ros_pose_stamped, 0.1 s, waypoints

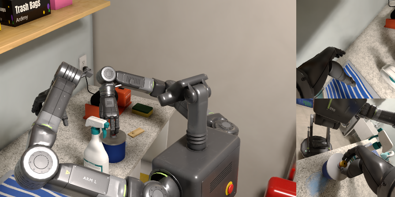R 451 -55 1017, 0 0 -100, -78 62 0, 23, tips 15 27 124, 24 65 125, 7 65 125, -9 40 66, -22 40 59. L 496 192 1169, 0 0 -100, -100 0 0, 96, tips 15 12 123, 21 -106 124, 4 -106 125, -13 -107 122, -28 -104 102. Base. Camera -387 833 1831, 53 -70 -48, -78 -62 5
right_pose: {position: {x: 0.4513, y: -0.0554, z: 1.0169}, orientation: {x: 0.435, y: -0.900, z: 0.003, w: 0.000}}
right_gripper: {position: 0.0226}
right_thumb: {thumb_x: 0.0154, thumb_y: 0.0275, thumb_z: 0.1239}
right_index: {index_x: 0.0242, index_y: 0.0654, index_z: 0.1251}
right_middle: {middle_x: 0.0067, middle_y: 0.0647, middle_z: 0.1253}
right_ring: {ring_x: -0.0095, ring_y: 0.0402, ring_z: 0.0658}
right_little: {little_x: -0.0216, little_y: 0.0396, little_z: 0.0590}
left_pose: {position: {x: 0.4963, y: 0.1920, z: 1.1691}, orientation: {x: 0.707, y: -0.707, z: -0.001, w: 0.001}}
left_gripper: {position: 0.0960}
left_thumb: {thumb_x: 0.0151, thumb_y: 0.0120, thumb_z: 0.1231}
left_index: {index_x: 0.0211, index_y: -0.1057, index_z: 0.1242}
left_middle: {middle_x: 0.0040, middle_y: -0.1062, middle_z: 0.1253}
left_ring: {ring_x: -0.0125, ring_y: -0.1069, ring_z: 0.1215}
left_little: {little_x: -0.0281, little_y: -0.1044, little_z: 0.1022}
base: {forward: 0.0000, left: 0.0000, turn_left: 0.000}

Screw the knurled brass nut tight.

right_pose: {position: {x: 0.4515, y: -0.0558, z: 1.0169}, orientation: {x: 0.264, y: -0.965, z: 0.003, w: 0.002}}
right_gripper: {position: 0.0177}
right_thumb: {thumb_x: 0.0155, thumb_y: 0.0296, thumb_z: 0.1239}
right_index: {index_x: 0.0237, index_y: 0.0633, index_z: 0.1251}
right_middle: {middle_x: 0.0057, middle_y: 0.0636, middle_z: 0.1249}
right_ring: {ring_x: -0.0095, ring_y: 0.0402, ring_z: 0.0659}
right_little: {little_x: -0.0211, little_y: 0.0396, little_z: 0.0582}
left_pose: {position: {x: 0.4962, y: 0.1925, z: 1.1695}, orientation: {x: 0.707, y: -0.707, z: 0.000, w: 0.000}}
base: {forward: 0.0004, left: 0.0000, turn_left: -0.001}
